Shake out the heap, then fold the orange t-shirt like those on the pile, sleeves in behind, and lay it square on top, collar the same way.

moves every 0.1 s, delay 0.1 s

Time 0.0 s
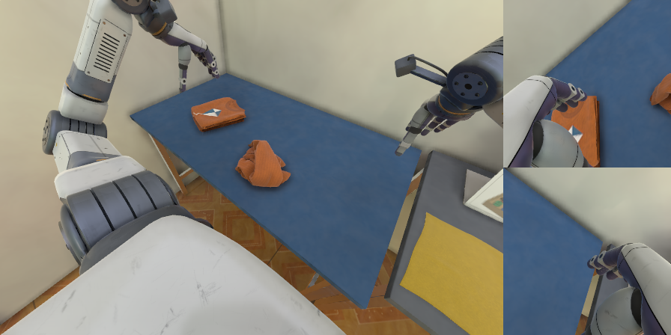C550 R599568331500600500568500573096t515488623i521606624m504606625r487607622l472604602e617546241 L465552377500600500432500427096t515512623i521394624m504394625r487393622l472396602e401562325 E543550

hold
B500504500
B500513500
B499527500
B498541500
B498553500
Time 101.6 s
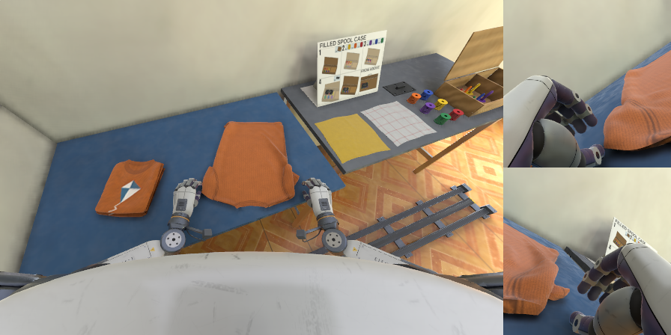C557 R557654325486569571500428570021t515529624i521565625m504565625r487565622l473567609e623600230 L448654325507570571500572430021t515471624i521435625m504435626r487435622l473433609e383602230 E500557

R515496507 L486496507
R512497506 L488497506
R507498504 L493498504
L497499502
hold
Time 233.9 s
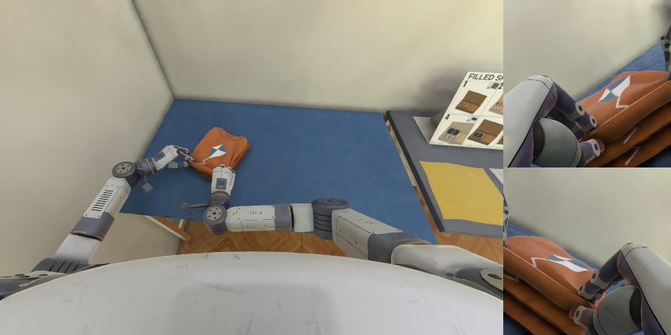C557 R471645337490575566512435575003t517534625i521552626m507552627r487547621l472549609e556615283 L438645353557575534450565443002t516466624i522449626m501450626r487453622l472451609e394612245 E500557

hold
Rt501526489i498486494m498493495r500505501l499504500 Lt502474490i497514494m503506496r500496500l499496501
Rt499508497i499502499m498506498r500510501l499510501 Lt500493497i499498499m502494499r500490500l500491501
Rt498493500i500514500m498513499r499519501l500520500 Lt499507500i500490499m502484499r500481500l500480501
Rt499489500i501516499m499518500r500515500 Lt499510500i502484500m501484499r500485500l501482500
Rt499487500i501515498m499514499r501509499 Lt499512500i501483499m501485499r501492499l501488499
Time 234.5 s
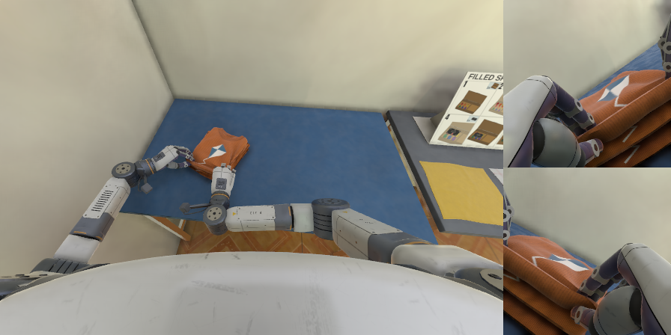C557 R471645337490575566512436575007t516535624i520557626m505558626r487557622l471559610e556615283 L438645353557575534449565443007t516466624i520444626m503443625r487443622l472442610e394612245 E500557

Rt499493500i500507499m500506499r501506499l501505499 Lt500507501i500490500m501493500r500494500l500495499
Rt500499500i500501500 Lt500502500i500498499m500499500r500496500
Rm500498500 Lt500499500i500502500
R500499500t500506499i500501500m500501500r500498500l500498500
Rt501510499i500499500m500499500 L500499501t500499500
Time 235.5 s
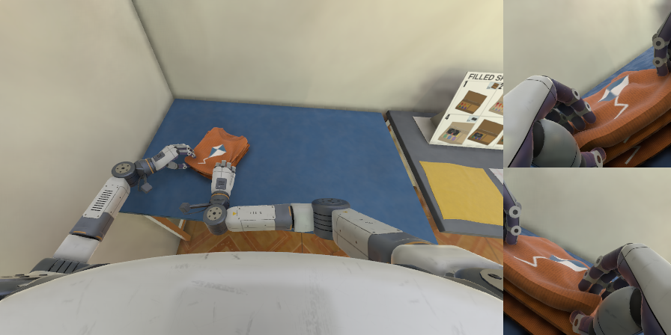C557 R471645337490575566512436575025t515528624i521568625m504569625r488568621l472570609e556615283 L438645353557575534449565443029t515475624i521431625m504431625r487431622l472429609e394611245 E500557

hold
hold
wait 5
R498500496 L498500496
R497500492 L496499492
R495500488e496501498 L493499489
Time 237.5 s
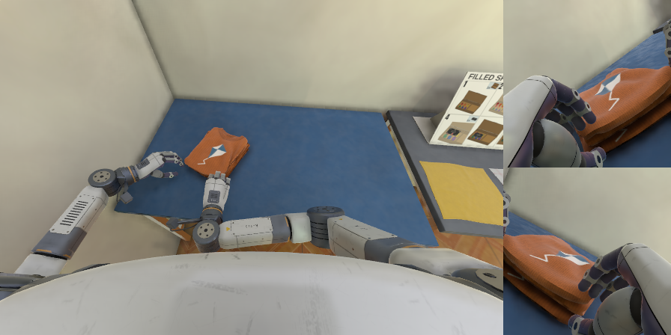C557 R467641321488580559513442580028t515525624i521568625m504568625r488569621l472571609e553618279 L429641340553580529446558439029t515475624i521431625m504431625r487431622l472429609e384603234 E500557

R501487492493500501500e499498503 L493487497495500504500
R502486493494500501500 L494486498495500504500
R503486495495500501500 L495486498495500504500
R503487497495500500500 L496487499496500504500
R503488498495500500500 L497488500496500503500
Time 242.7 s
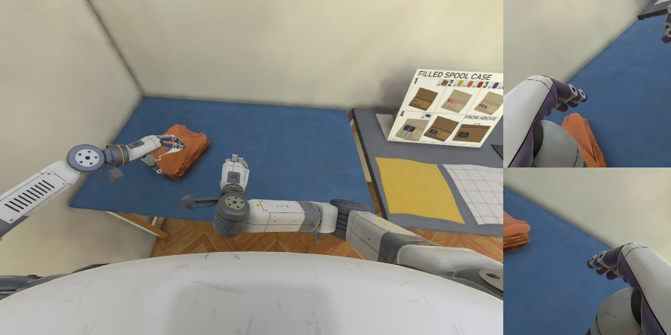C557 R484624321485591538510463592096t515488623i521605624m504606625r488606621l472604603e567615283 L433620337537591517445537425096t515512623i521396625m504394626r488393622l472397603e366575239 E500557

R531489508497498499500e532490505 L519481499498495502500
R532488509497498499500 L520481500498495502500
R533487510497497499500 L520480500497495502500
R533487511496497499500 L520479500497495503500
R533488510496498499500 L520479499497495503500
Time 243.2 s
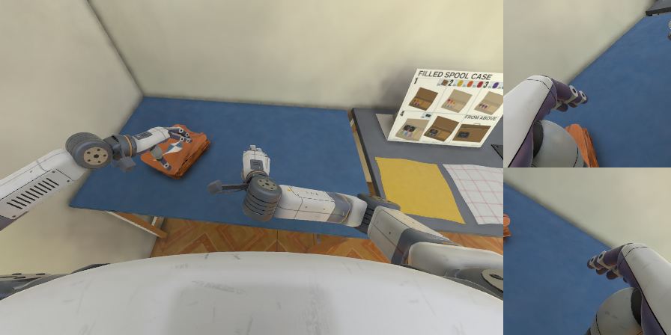C557 R500618325485593533505468594096t515488623i521605624m504606625r488607621l472604603e582610284 L442610337532593516449531420096t515512623i521399626m504394626r488393622l472396602e365571243 E500557

R532488510497498500500e534483499 L520480499498495502500
R532488509497497499500 L519481500498495502500
R531488509497497499500 L518481500498495502500
R529489508497498499500 L517482500498495503500
R526490508497498500500 L516484500498496502500
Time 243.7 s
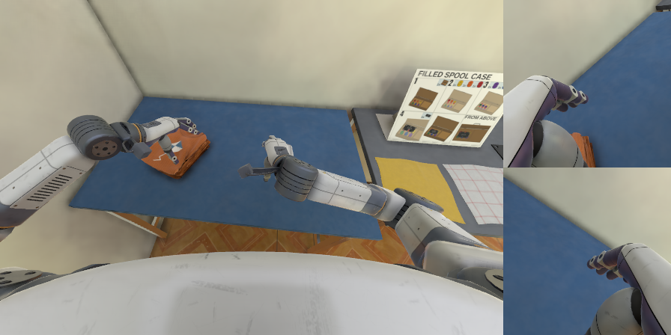C557 R515612329485595527501473596096t515488623i521605624m504607625r488607621l472604603e599602283 L451601337527595516455526414096t515512623i521399626m504394626r488393622l472396602e369579251 E500557

R524491508 L515485500498497502500
R523492507498498499500 L514487500498497502500
R521492506498499499500 L513487499499497502500
R520492506498499499500 L512488499499497501500
R517493505498499500500e517484496 L510489500499497501500
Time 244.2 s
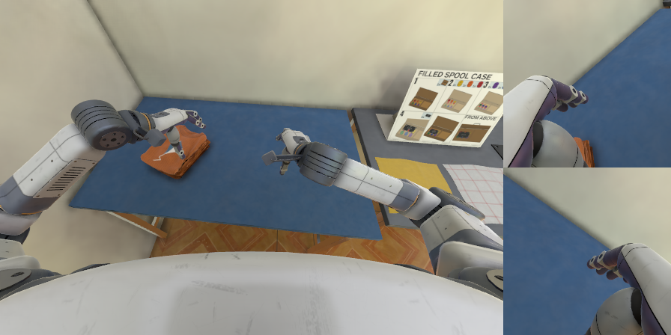C557 R527608333485596522498477597096t515488623i521605624m504607625r488607621l472604603e611595280 L458594337522596515460523411096t515512623i521399626m504394626r488393622l472396602e375584261 E500557

R515494505498499500500 L510490500498498501500
R510496503 L506494500499499501500
hold
hold
hold
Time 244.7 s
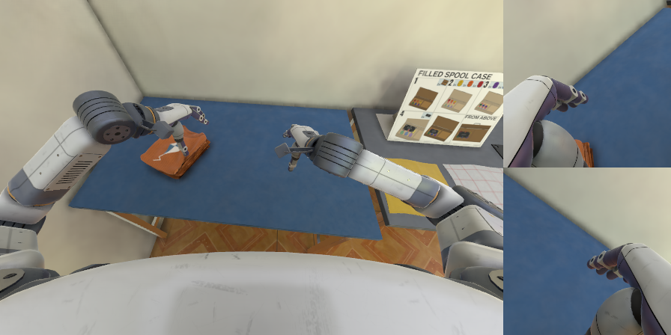C557 R532606334485597520497479598096t515488623i521605624m504607625r488607621l472604603e616590278 L461591337521597514462521410096t515512623i521399626m504394626r488393622l472396602e378585268 E500557

L500500500
hold
hold
R502500500 L501500500
R504500500
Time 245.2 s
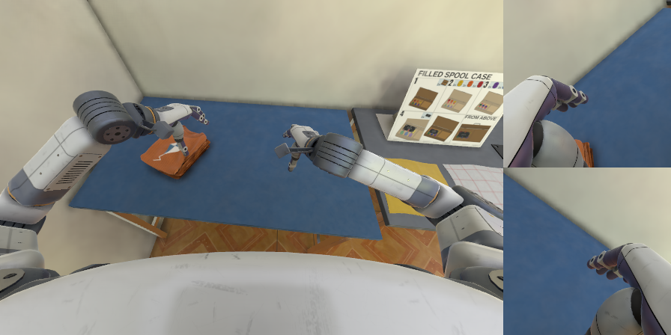C557 R532606334485597520497479598096t515488623i521605624m504607625r488607621l472604603e617590278 L461591337521597514462521410096t515512623i521399626m504394626r488393622l472396602e378585268 E500557

hold
hold
R500499500
hold
hold
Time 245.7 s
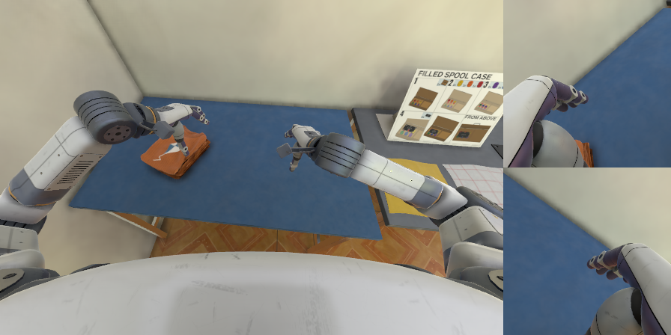C557 R533606334485597520497479598096t515488623i521605624m504607625r488607621l472604603e618589277 L461591337521597514462521410096t515512623i521398626m504394626r488393622l472396602e378585268 E500557

hold
hold
hold
hold
hold
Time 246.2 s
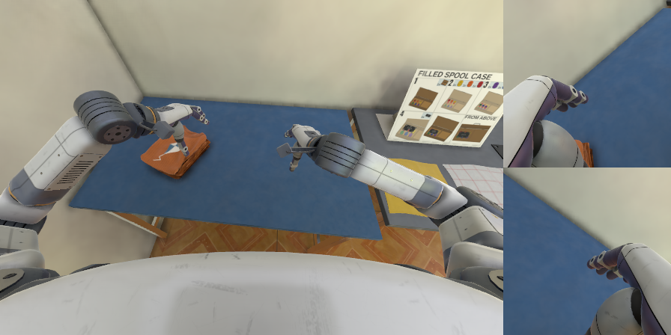C557 R533605334485597520497479598096t515488623i521605624m504607625r488607621l472604603e618589277 L461591337521597514462521410096t515512623i521398626m504394626r488393622l472396602e378585268 E500557

hold
hold
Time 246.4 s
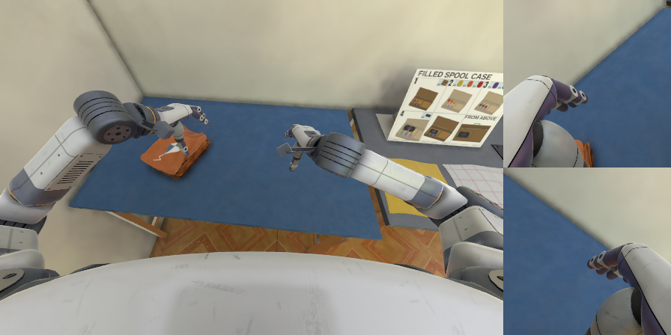C557 R533605334485597520497479598096t515488623i521605624m504607625r488607621l472604603e618589277 L461591337521597514462521410096t515512623i521398626m504394626r488393622l472396602e378585268 E500557

hold
hold
hold
hold
hold
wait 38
done
